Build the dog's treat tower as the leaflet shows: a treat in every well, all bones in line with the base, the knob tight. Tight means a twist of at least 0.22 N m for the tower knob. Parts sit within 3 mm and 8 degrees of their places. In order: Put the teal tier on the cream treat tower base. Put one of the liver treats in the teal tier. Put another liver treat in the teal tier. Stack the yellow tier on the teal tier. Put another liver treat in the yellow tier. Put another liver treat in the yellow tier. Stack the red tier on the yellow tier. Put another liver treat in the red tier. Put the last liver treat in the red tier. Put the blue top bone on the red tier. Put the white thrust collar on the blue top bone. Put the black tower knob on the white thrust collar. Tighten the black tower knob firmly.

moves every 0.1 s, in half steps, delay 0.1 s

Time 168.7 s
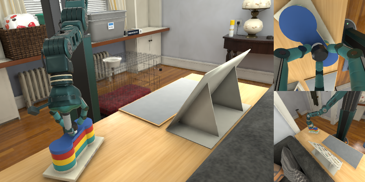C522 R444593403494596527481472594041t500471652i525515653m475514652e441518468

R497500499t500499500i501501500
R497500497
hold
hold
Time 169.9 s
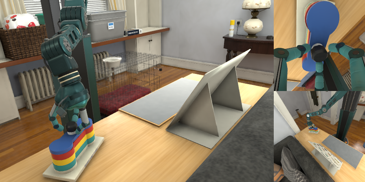C522 R444593403475596513415472545046t500469652i527516653m473515653e441517467

R500500504500386500500
R499498503500386500500
R499500503500386500500
R499500503502386499500
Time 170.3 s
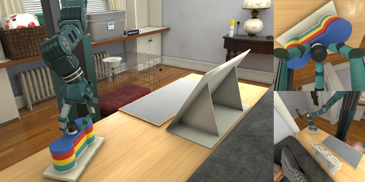C522 R444593403474596490410472467046t500469652i527516653m473515653e441517468

R497500503502386499500
R496498502500386500500
R496498502500386500500
R499498503501386502500
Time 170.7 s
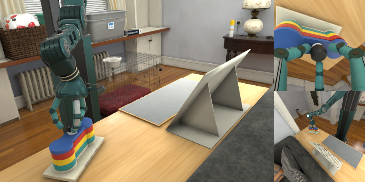C522 R443593403490596474465472411046t500469652i527516653m473515653e441516467

R498500501501386502500
R497500499500386500500
R497498497500386500500
R497500499501386502500
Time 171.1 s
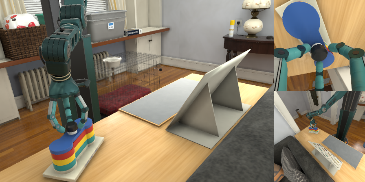C522 R443593403513596475544472415046t500469652i527516653m473515653e441516466

R499500498501386502500
R501500497500386500500
R500500496500386500500
R501500497498386501500
